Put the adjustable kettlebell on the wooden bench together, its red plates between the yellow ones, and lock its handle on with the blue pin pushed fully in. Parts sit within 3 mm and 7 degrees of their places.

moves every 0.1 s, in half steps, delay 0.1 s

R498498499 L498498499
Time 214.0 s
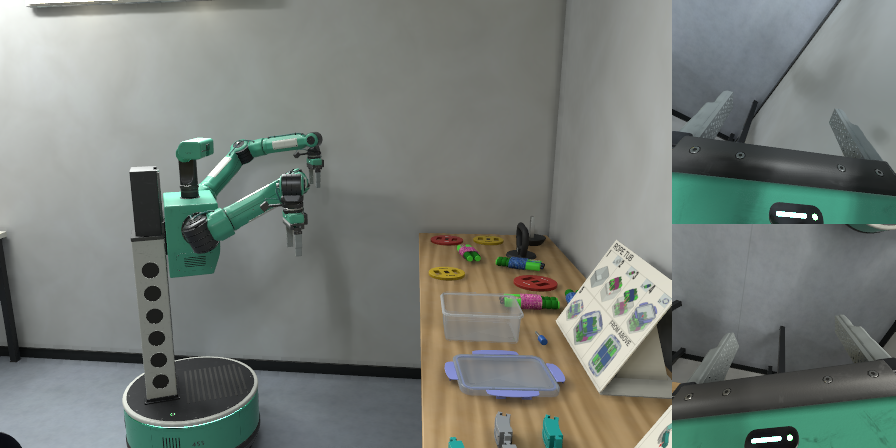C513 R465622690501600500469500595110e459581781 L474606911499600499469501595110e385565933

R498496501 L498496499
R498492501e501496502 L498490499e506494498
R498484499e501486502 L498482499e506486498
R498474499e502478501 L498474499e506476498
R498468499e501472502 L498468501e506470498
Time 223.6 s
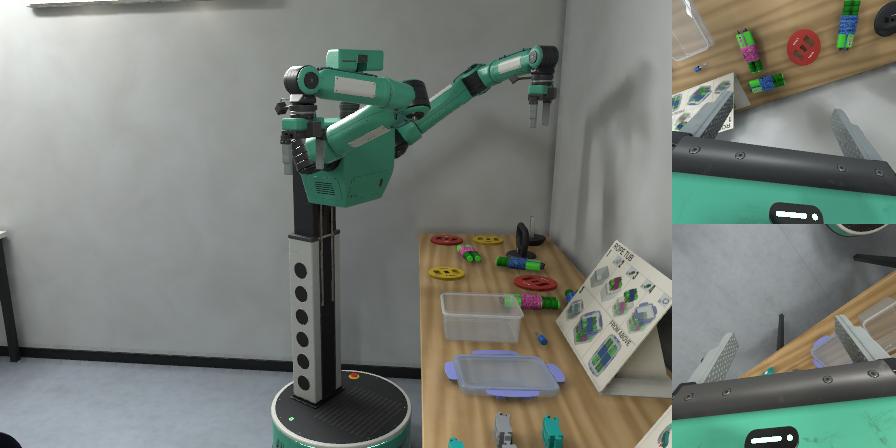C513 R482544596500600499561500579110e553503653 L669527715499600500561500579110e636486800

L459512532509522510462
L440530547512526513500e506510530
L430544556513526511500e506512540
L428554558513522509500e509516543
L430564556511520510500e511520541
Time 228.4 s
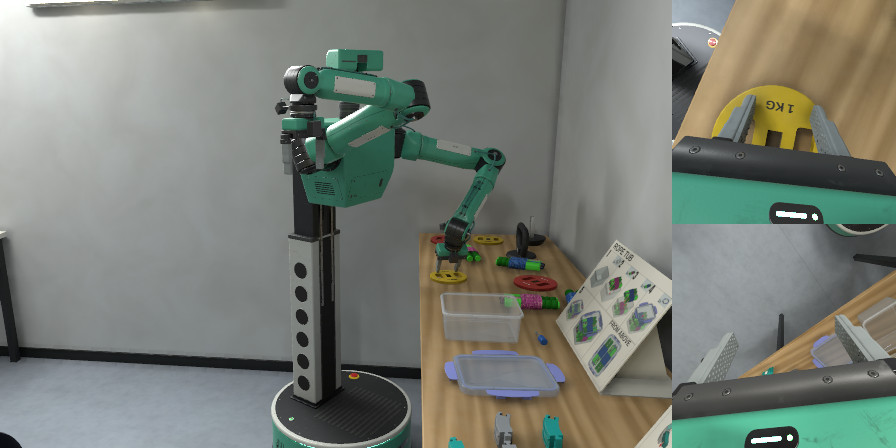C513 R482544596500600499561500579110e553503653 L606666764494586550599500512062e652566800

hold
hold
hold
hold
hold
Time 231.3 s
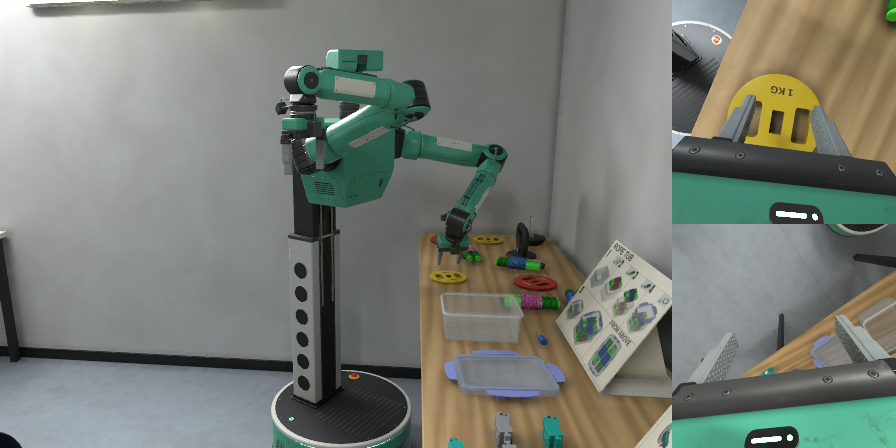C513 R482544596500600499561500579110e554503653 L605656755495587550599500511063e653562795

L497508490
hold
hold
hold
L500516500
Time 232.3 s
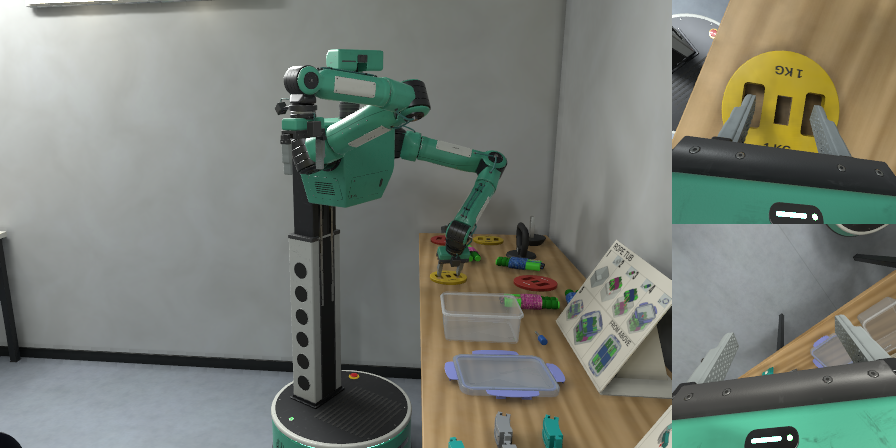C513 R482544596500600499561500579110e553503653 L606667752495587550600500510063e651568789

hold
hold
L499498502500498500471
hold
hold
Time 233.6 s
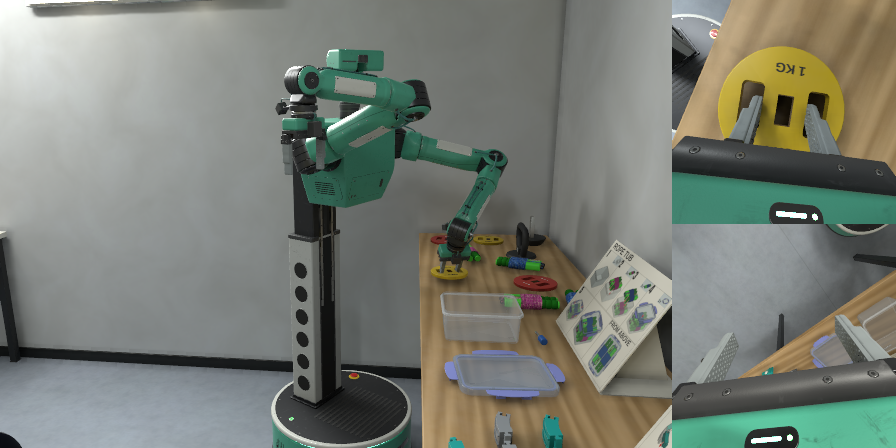C513 R482544596500600499561500579110e553503653 L607662753494587549599500511048e652565792

L547420545
L558430555502504499500
L563438560502506499500
Re502502501 L566448563e493454584
L567454565502504499500e487460584
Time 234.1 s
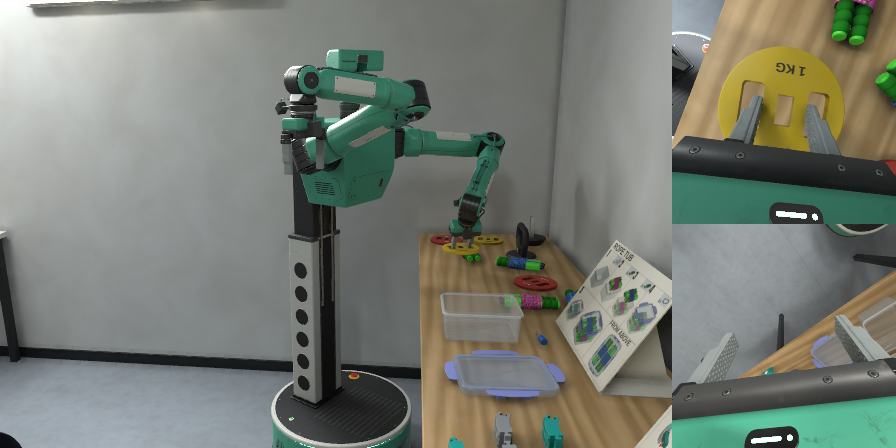C513 R482544596500600499561500579110e553503653 L621642766496587549600500507048e654550814

L569458567502504499500e481468584
L571462566502504499500e477474585
L573466566e474480581
L574470567501504498500e470486576
L574472569501504498500e470488566
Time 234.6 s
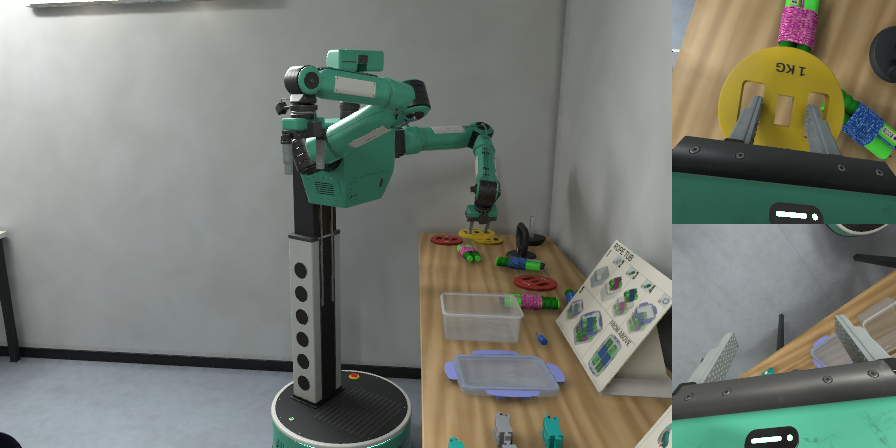C513 R482544596500600499561500579110e553503653 L640633784498587549600501503048e648542838

L572474568502504499500e470492560
L574474567e471494553
L574478569502502499500
L576480569501504498500
L574482567501504498500e476514535
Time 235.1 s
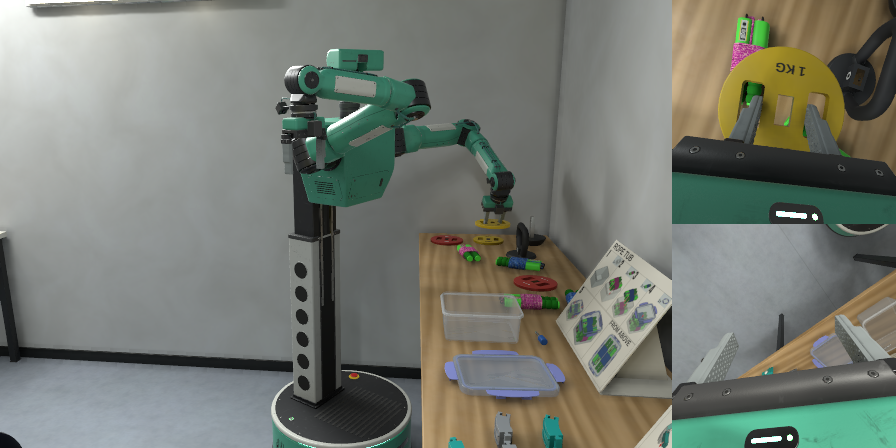C513 R482543597500600499561501579110e553502653 L660629803499587549600501500048e639541856

L574484567
L574484569502504499500
L576484569
L576488569501504498500
L576490567501504498500
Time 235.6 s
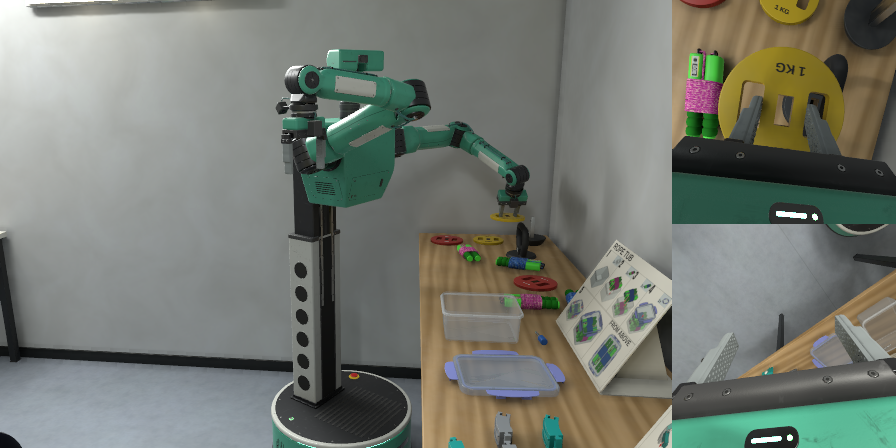C513 R483543597500600499561501579110e553503653 L681627822501587549600501496048e632543866

L576490567501504498500
L576490569501504498500e506496490
L574492569501504498500e512494484
L576494567501504498500
L574496567501504498500
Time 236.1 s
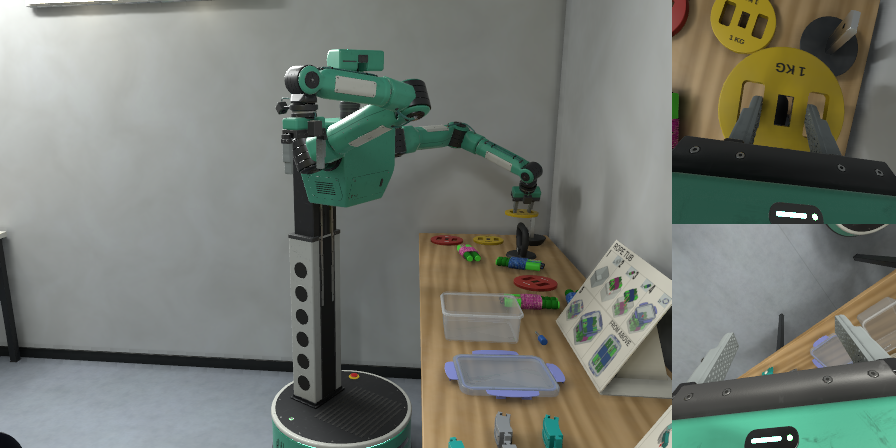C513 R483543597500600499561501579110e553503652 L702627841503587549600501493048e632543867

L570498562503506497500
L564500555503506497500
L556504547501506498500
L543504538501506498500
L529504525502506499500
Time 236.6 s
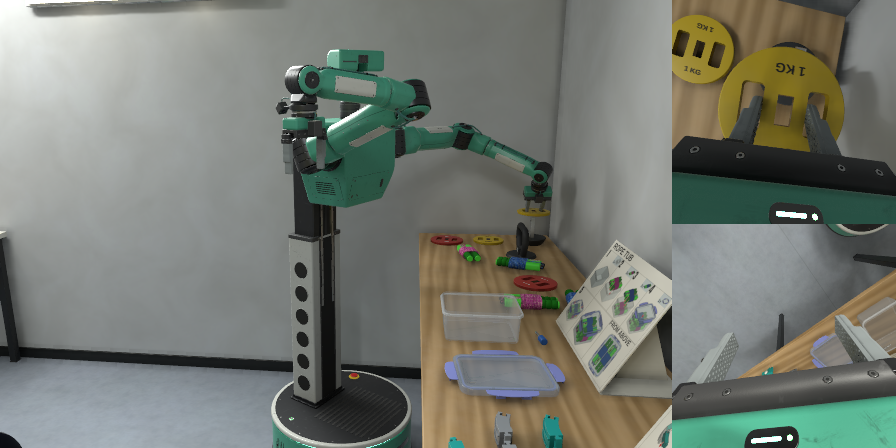C513 R483543597500600499561501579110e553503652 L720630857506587549599500488048e636545861

L518504514501506498500
L507500504
hold
L497490497502500499500
hold
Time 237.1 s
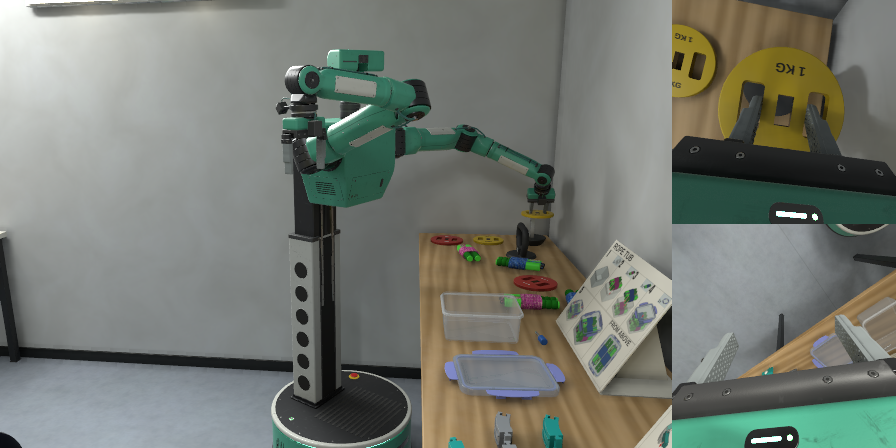C513 R483543597500600499561501579110e553503652 L725633862508587549599499484048e638546858

L496488499
L487484507
L481478515e493490514
L481476530502498499500
L488476540
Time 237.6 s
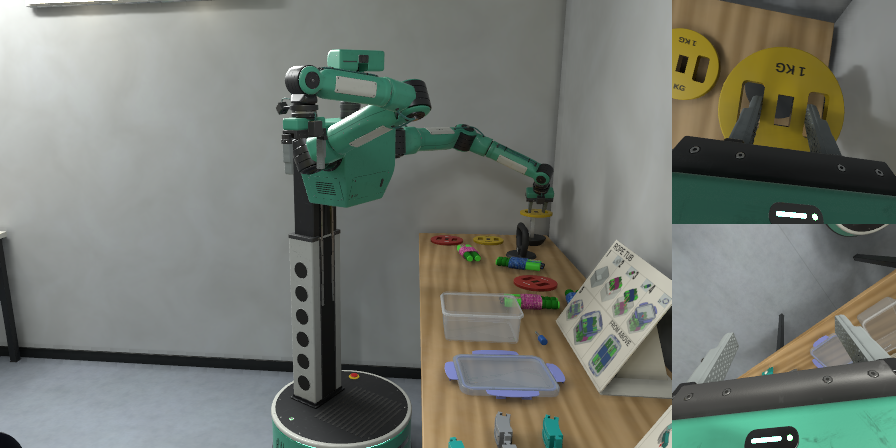C513 R483543596500600499561501579110e553502652 L723632863508587549599500484048e637545860

L500488539
L510498530502500499500
L508504523
L500502515504498499500
hold
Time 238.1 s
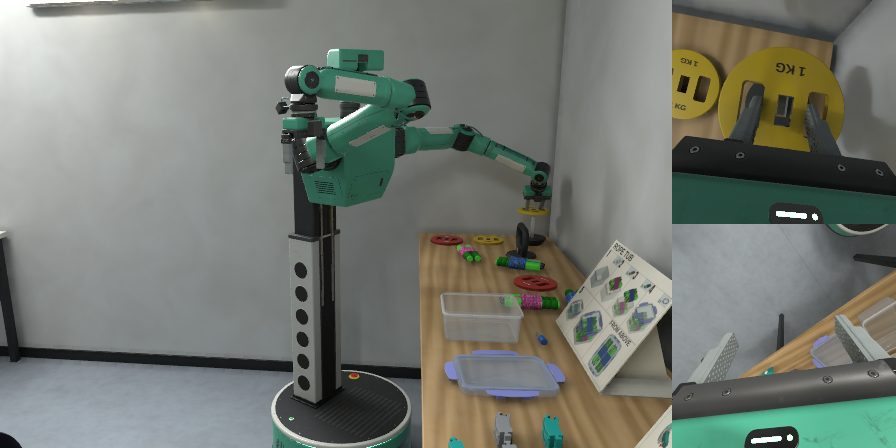C513 R483543597500600499561501579110e553502652 L724632873507586550599500485048e636546861

L494490500
hold
L496490499
hold
hold
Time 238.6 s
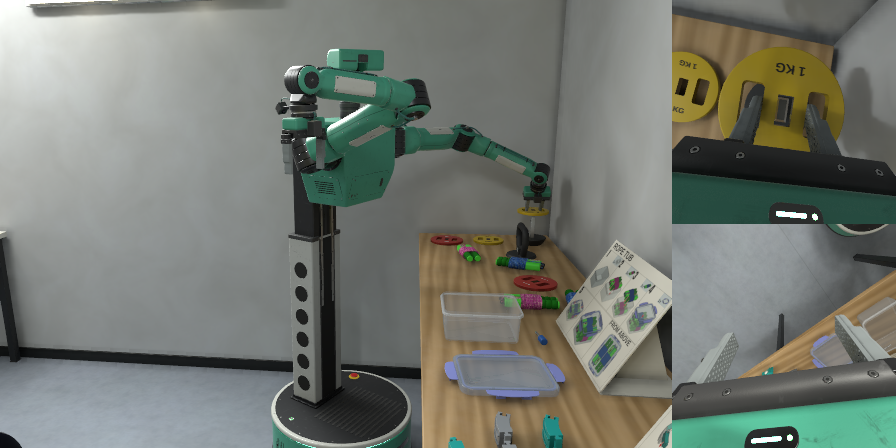C513 R482543597500600499561501579110e553502652 L724632874507586551599500486048e636546861

L493488498
hold
L493488498
hold
hold
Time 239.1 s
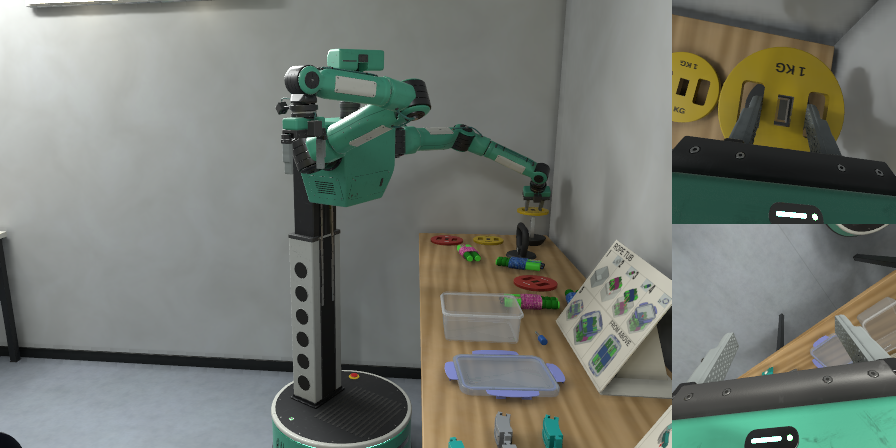C513 R482543597500600499561501579110e553502652 L724632874507586551599500486048e636546861

L498498499500500500500
L498504499
L498506499
L498506499
L496506499
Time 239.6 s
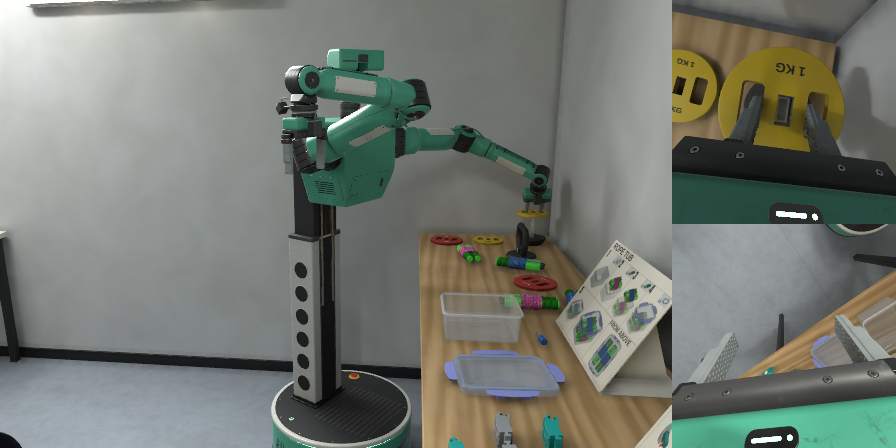C513 R483543597500600499561501579110e553502652 L724635874507586550599500486048e637547860

L496506499
L495514497
L495522497
L497534497
L495542497
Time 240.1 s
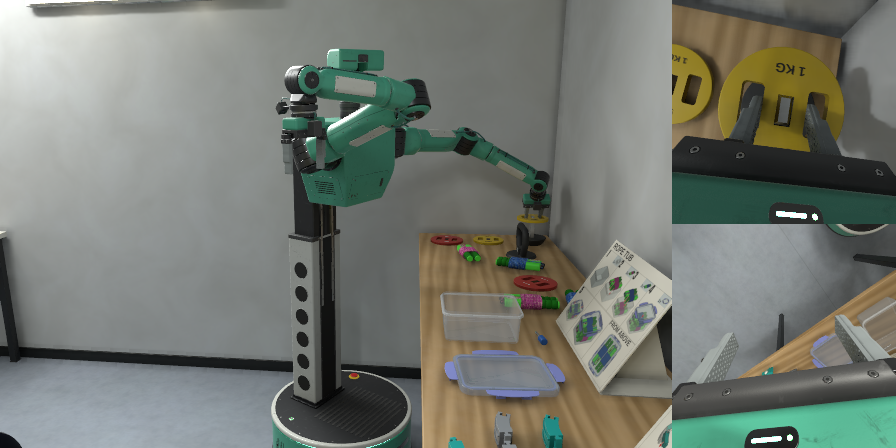C513 R482543597500600499561501579110e553502652 L724642874507586551599500486048e639549857

L495548497
L495546497
L495542497
L495538497
L495526497500500500500
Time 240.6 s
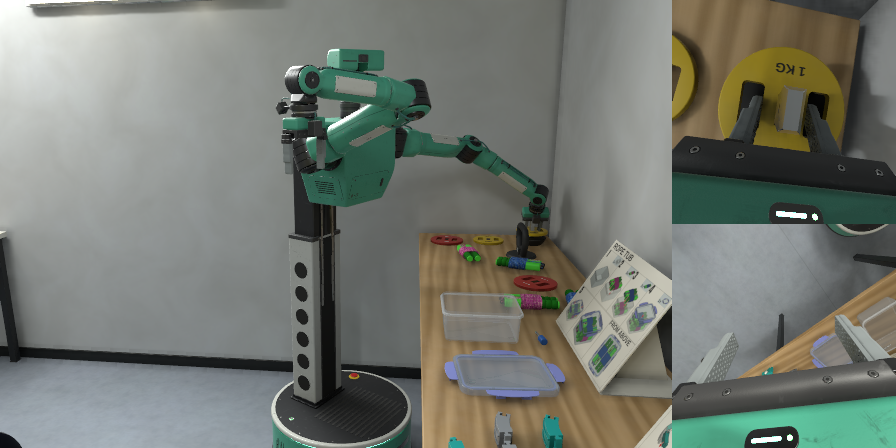C513 R483543597500600499561501579110e553502652 L724657874507586551599500486048e642557851

L495514497
L495500497
L495502497500500500514
hold
hold
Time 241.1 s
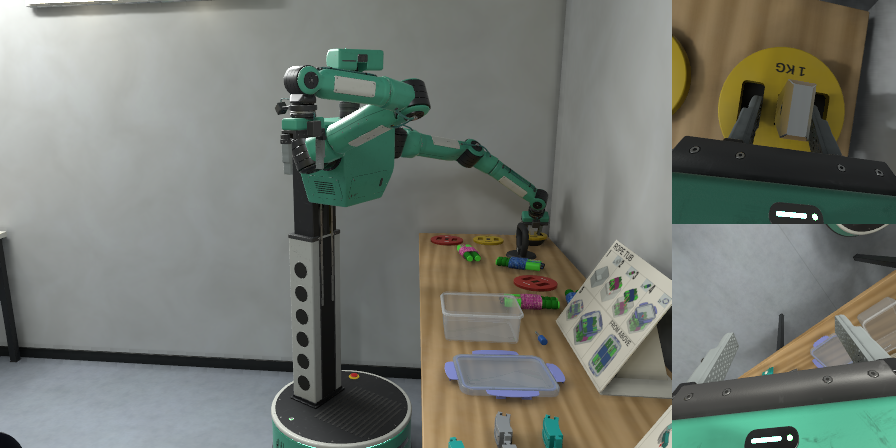C513 R482544596500600499561500579110e553502652 L724661874507586550599500486059e643562847

hold
hold
hold
L496470501
L496438501
L496412501
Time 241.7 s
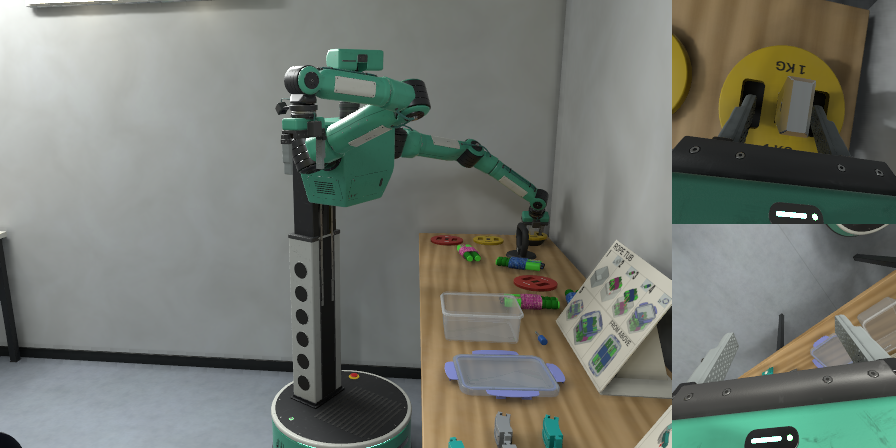C513 R482544596500600499561501579110e554502653 L724659874507586550599501486062e643560848

L492400500
L478400504
L461412508
L433440513500502500500
L409468516500506500500
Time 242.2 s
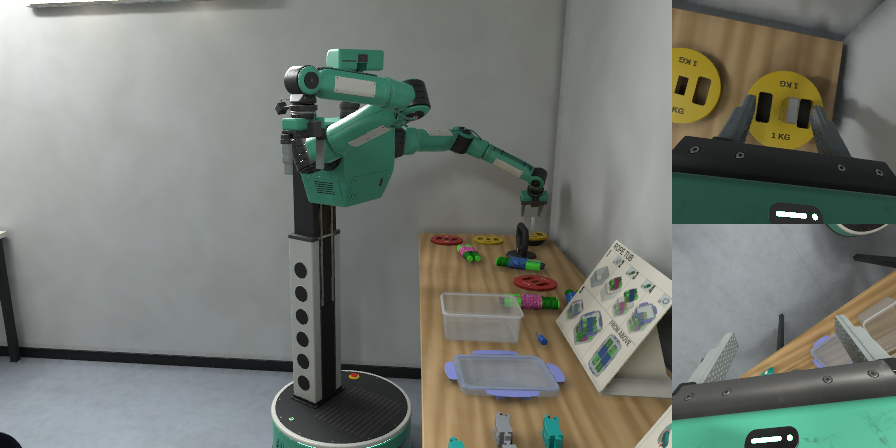C513 R482544596500600499561500579110e553502652 L720635874507586550599500486062e634548864

L395486519500508500500
L393496518500506500500
Re502504501 L393502516501504502500e415510564
L393508516501504502500
L394514515498506501500
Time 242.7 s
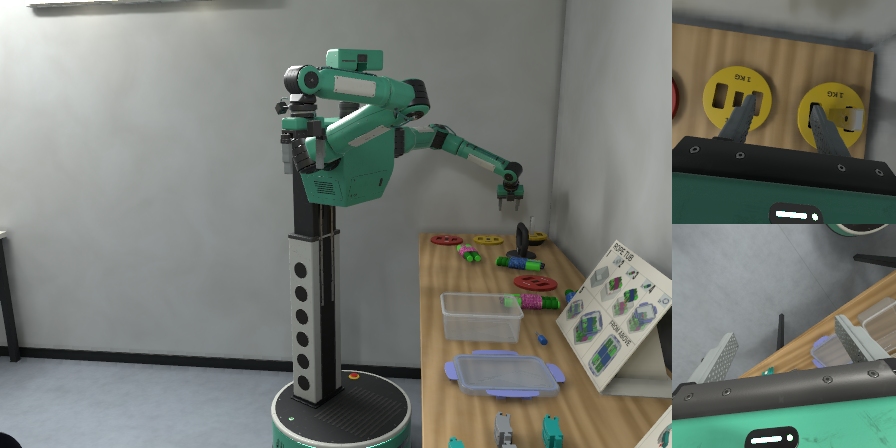C513 R482543597500600499561501579110e553503653 L694631879511586550598499480062e611547886

L394516520499506502500
L395518517501504502500e418502536
L397520517500504500500e417500532
L399524516498506501500e420494527
R498500499 L399528516e423492522
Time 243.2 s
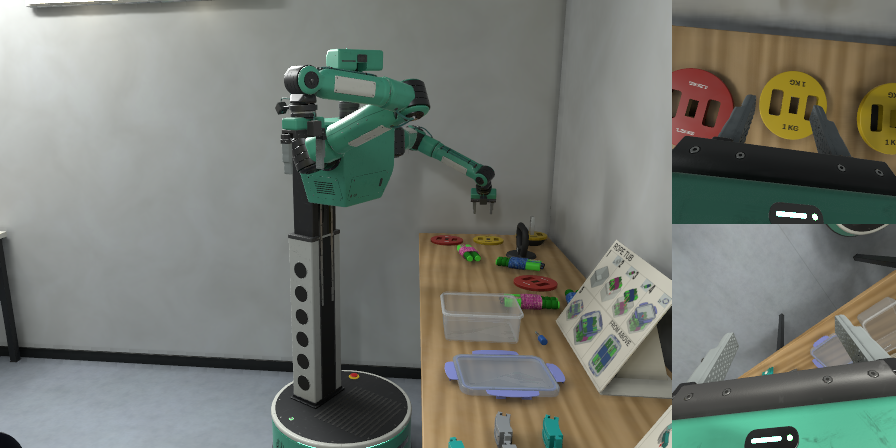C513 R482543597500600499561501579110e554503653 L667636883513586549597499475062e587548898

L401530516501504502500e428494517
L403536515500506500500e431490514
Re502504501 L408542514500506500500e442492509
Re502504499 L416546512500506500500e454496506
L436548509498506501500e471500501
